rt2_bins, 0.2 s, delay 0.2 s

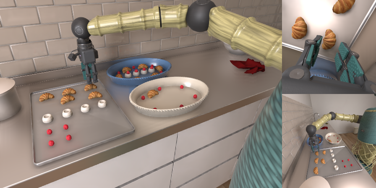R 907 71 61, 0 -1 -100, 100 -8 0, 44. Base. Camera 107 366 475, 68 -51 -53, -60 -80 1

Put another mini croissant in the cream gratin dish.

0 127 128 121 128 128 128 155 128 128 128
